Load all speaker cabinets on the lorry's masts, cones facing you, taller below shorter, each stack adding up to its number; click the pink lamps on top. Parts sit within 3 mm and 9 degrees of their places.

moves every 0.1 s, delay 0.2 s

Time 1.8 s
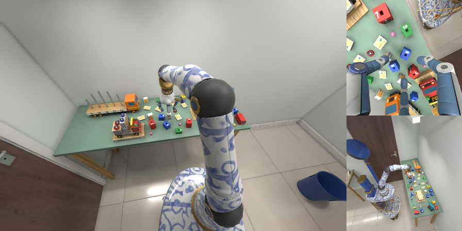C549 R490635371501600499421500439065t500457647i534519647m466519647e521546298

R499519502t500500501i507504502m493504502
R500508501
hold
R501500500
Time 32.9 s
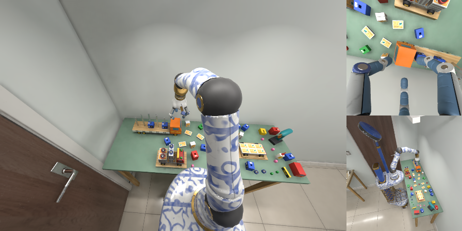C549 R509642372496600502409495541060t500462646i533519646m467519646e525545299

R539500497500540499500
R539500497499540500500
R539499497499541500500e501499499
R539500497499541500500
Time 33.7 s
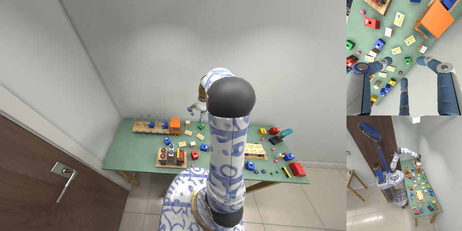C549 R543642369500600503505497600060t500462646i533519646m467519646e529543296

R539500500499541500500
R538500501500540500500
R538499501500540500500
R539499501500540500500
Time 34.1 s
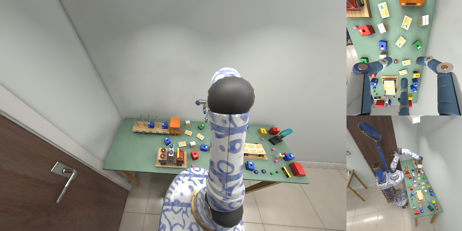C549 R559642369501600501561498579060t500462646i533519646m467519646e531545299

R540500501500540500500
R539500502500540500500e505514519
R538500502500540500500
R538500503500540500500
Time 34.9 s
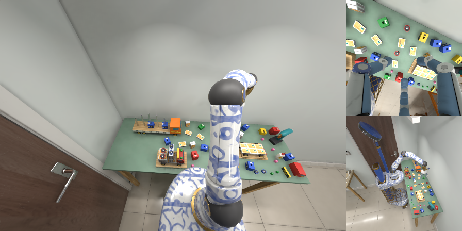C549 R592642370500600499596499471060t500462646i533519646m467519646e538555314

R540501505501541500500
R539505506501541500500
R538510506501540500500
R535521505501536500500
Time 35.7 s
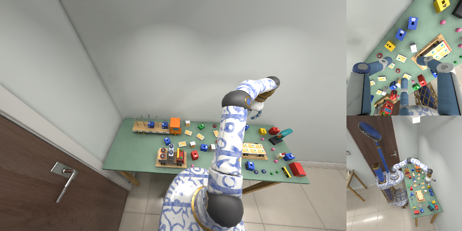C549 R624650374499600499515500401060t500462646i533519646m467519646e558576327

R501502500501501500500
Re498503502
hold
hold
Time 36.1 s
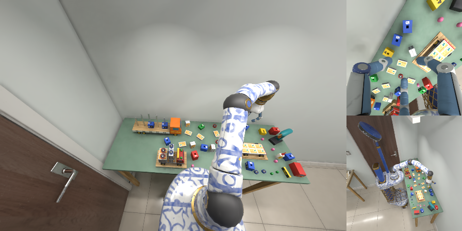C549 R627654375500600500504500400060t500462646i533519646m467519646e561579329

hold
B500495500
B500487500
B500478500
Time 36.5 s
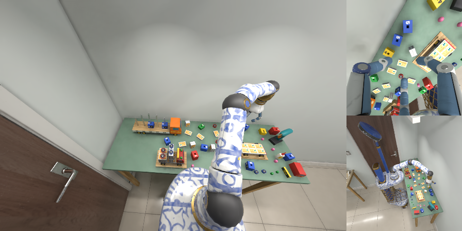C549 R627654375500600501504501400060t500462646i533519646m467519646e560580329

B501470500
B501462500
B501455500
B501450500
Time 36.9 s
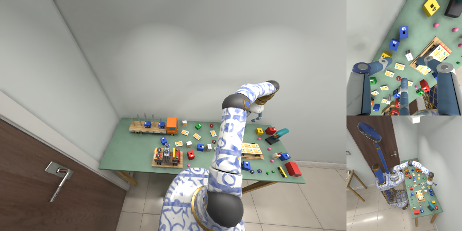C549 R627654375500600501504501400060t500462646i533519646m467519646e560580329

B501446500
B501445500
B501444500
B501445500
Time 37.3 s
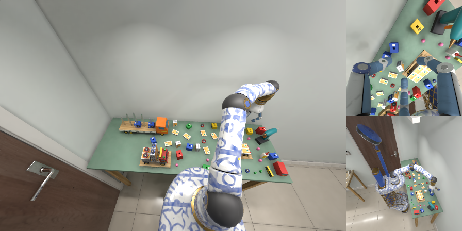C549 R627654375500600501504501400060t500462646i533519646m467519646e560580329

B501448500
B501452500
B501458500
B501465500
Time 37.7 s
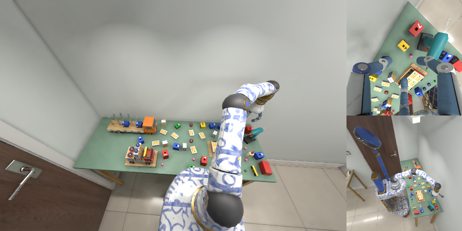C549 R626654375499600501504501400060t500462646i533519646m467519646e562580329

B500473500
B500482501
B500491500
hold
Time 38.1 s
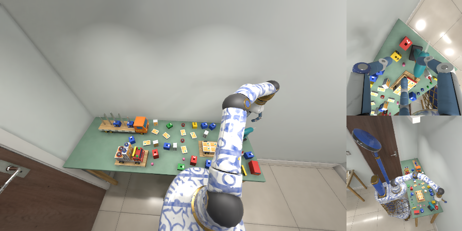C549 R626654375499600501504501400060t500462646i533519646m467519646e560580329

hold
hold
hold
hold
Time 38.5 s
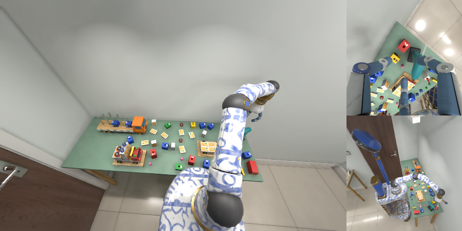C549 R627654375500600501504501400060t500462646i533519646m467519646e560580329

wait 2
R503502505500501500500
R506505509500502500500
R507516512500502500500
R506526511500502500500
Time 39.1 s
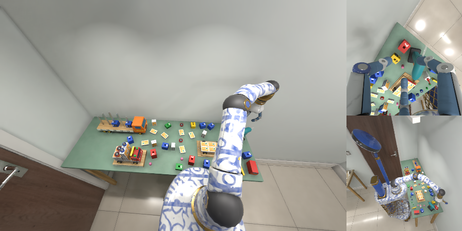C549 R627655376500600500503500400060t500462646i533519646m467519646e561581329

R504533508
R502534503
R500525500
R499514500
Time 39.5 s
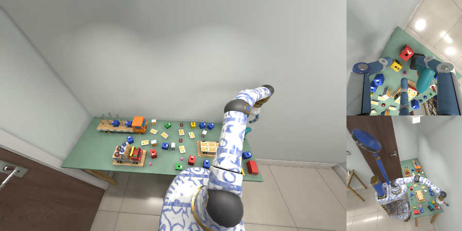C549 R630666380499600500501500400060t500462646i533519646m467519646e566589331

hold
R500501500
hold
hold
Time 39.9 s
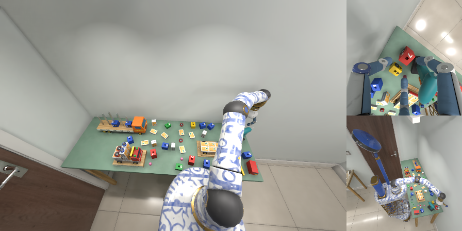C549 R630672380500600500501500400060t500462646i533519646m467519646e566592332

hold
R500502500
R500507500499501500500
R500517500
R500526500500501499500
R500530500500501499500
R500529500t500502500i498499500m502499500
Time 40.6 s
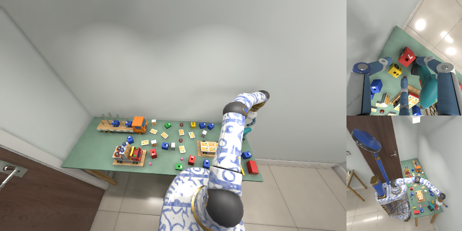C549 R630675380500600500500500400060t500462646i533519646m467519646e566594333

R501520500t500508500i494496500m507496500
R500511500t500512500i490494500m510494500
Rt500512500i491494500m510494500
Rt500500499i499500500m501500500
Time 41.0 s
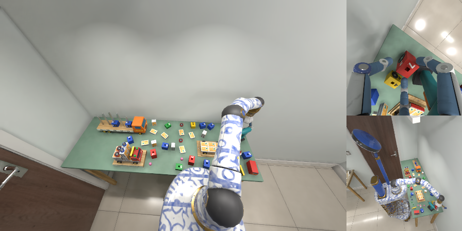C549 R630687379500600499499499400055t500465646i532518646m469518646e567599334

Rt500500499i494498498m506498498
Rt500504497i488495495m512495495
Rt500510496i483492493m516492493
R500500500t500508497i484493494
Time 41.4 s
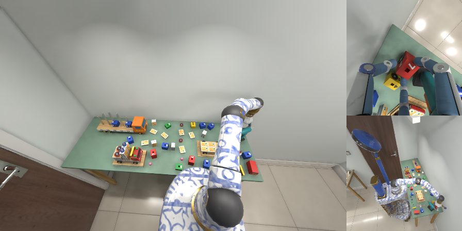C549 R630687380501600500499500400045t500472646i529515647m472515647e567600334

hold
Rt500502499
R500498500
R500494500
R500483500
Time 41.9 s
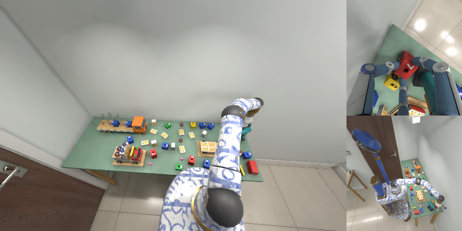C549 R630688380500600500499500400037t500479643i528511645m473511645e567600334

R500467500i484497495e497485498
R500456499e495480496
R498451499e495477495
R490457497e488475496
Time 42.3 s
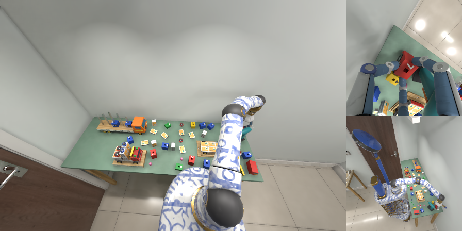C549 R630680380500600500499500400037t500479643i528511645m473511645e566596333

R477470495
R460485491
R445493488
R439498486
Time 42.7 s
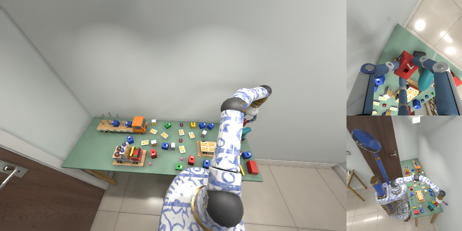C549 R625663379501600500499500400037t500479643i528511645m473511645e560585332

R442501487
R456504490e464487492
R473507494m516497495e479497497
R488507498
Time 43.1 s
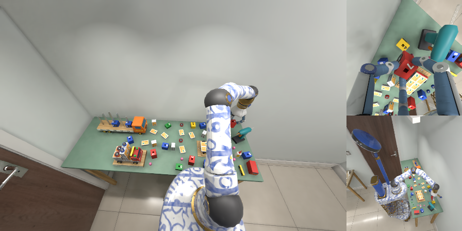C549 R602662374501600500499500400037t500479643i528511645m473511645e539573328

R497504499
hold
R500500500
hold
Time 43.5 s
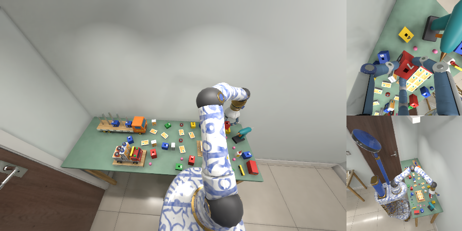C549 R594664372501600500499500400037t500479643i528511645m473511645e532571327

B500502500
B500506500
B500512500
B500519500
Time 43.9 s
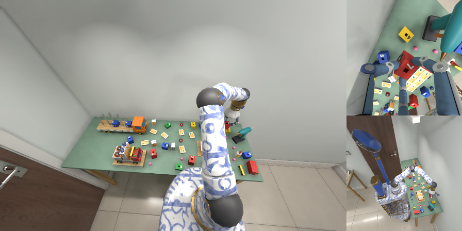C549 R594664372500600500499500400037t500479643i528511645m473511645e532572327

B500526499
B500532499
B500537499
B500542500
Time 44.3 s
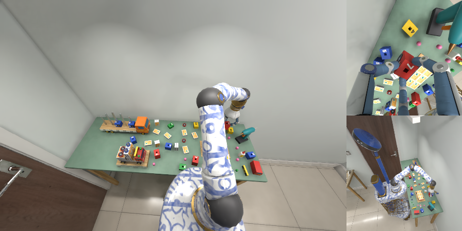C549 R594664372500600500499500400037t500479643i528511645m473511645e532572327

Ri484498495 B501546500
B501550499
B500553499
Ri484497495 B500556499
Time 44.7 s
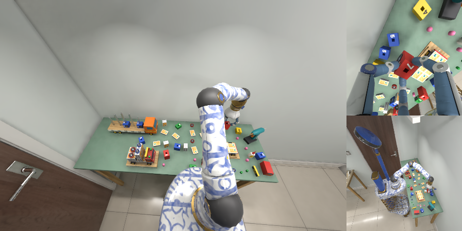C549 R594664372500600500499500400037t500479643i528511645m473511645e532572327

B500557499
B500557499
B500557499
B501557499
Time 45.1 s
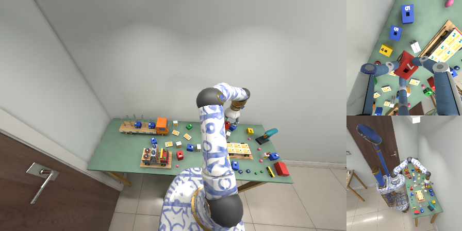C549 R594664372500600500499500400037t500479643i528511645m473511645e530572328

B501555499
Rm517498495 B500553499
B500549499
B500544500
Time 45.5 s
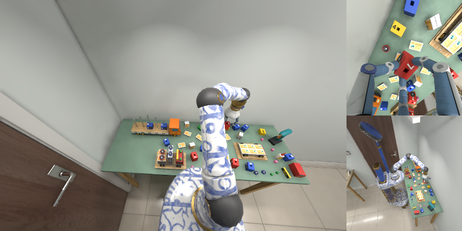C549 R594664372501600499499499400037t500479643i528511645m473511645e533572327

Rm517497494 B500540500
B500535499
B500530499
B500523500
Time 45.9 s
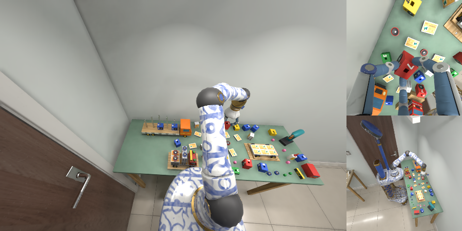C549 R594664372501600499499499400037t500479643i528511645m473512646e533572327

B500517500
Ri483498495 B500511500
hold
hold
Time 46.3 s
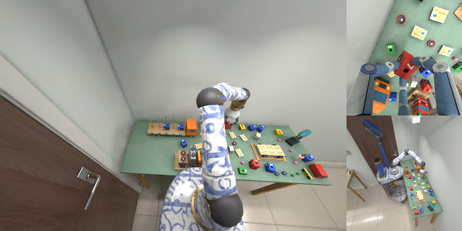C549 R594664372501600499499499400037t500479643i528511645m473512645e532572327

Rt500501500
hold
hold
hold
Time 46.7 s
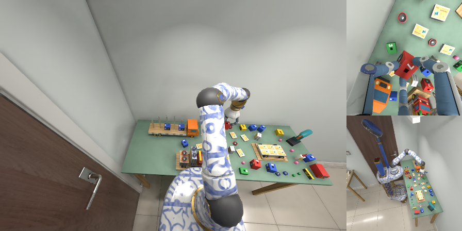C549 R594664372500600499499499400037t500479643i528512645m473512646e532572327

R500499500
R500496500
R500490500
R500477500
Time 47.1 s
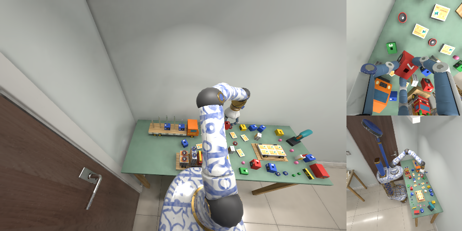C549 R594664372501600499499499400037t500479643i528512645m473512646e533572327

R499463499500499500500
R495452497500495500500
R489446496500489500500
R479451493499479500500
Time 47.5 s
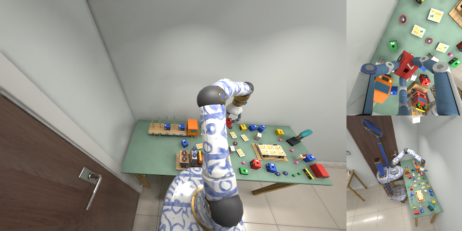C549 R594652372501600500501500400037t500479643i528512645m473512646e532567324

R470461490499470500500
R463476489500463500500
R460489490500460500500e485479471
R460497491499459500500
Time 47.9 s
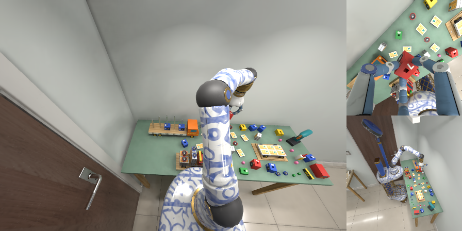C549 R584633369501600500534500406037t500479643i528512645m473512646e528556313

R461499493499460500500
R461499495499460501500
R460500496499460501500
R460500498499460500500
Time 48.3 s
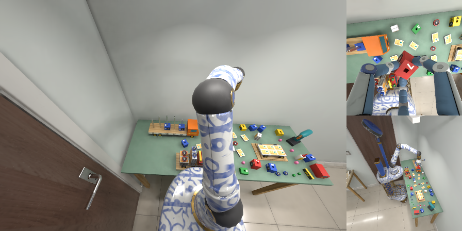C549 R567632365501600501581500442037t500479643i528512645m473512646e523547301

R461500499500460500500
R462500501500460500500
R462500503499460501500
R462500504499460501500
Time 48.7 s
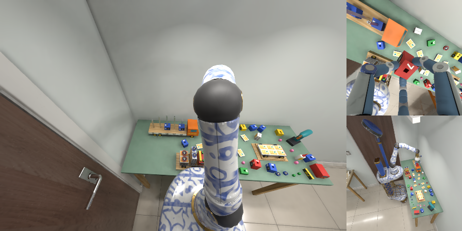C549 R550632365501600501600499498037t500479643i528512645m473512646e522543293

R462499506500460500500
R462499507500461500500
R462500509500460500500
R462500510500460501500e491505506
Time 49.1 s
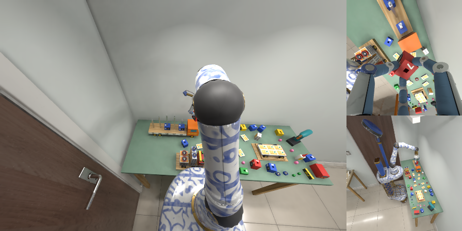C549 R534632367501600500584499555037t500479643i528512645m473512646e521542291

R462500511500460501500
R462500513500461500500
R465500515500462500500
R470500514500466500500
